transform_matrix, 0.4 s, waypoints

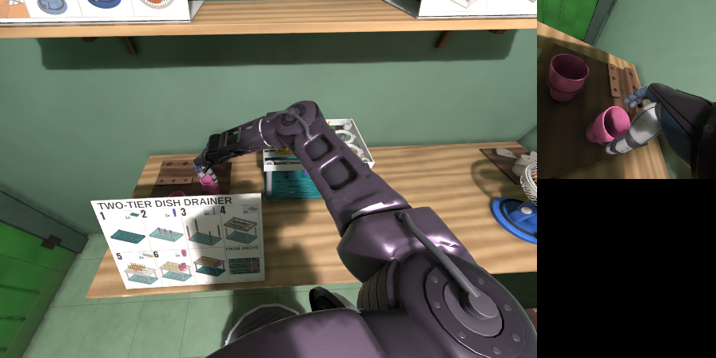R 624 -27 126, 0 0 -100, 87 50 0, 72, tips 12 -3 104, 20 81 106, 5 81 105, -8 34 55, -18 33 50. Base. Camera 120 -34 677, 56 -27 -78, -43 -90 0
matrix: -0.497 0.868 -0.003 0.624 0.868 0.497 0.001 -0.027 0.003 -0.002 -1.000 0.126; gripper: 0.072; thumb: 0.012 -0.003 0.104; index: 0.020 0.081 0.106; middle: 0.005 0.081 0.105; ring: -0.008 0.034 0.055; little: -0.018 0.033 0.050
base: 0.000 0.000 0.000

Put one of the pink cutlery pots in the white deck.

matrix: -0.506 0.863 0.000 0.625 0.863 0.506 -0.001 -0.025 -0.001 0.000 -1.000 0.106; gripper: 0.065; thumb: 0.012 0.003 0.104; index: 0.020 0.077 0.106; middle: 0.005 0.076 0.105; ring: -0.009 0.034 0.056; little: -0.018 0.033 0.051
